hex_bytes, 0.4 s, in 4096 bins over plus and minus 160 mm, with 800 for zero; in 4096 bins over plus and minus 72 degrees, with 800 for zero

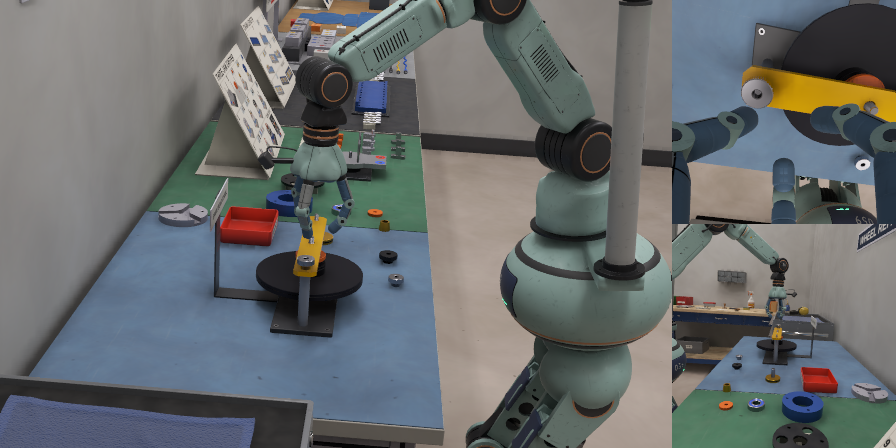R 0 599 1562, 0 100 0, 39 0 92, 44, tips 0 -30 147, 26 15 146, -26 15 147. Base. Camera 1648, 2 36 93, 100 -6 0

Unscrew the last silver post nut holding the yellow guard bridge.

80D6CC8AE7FC80A9E7AF4800800800800800800800800800800800800
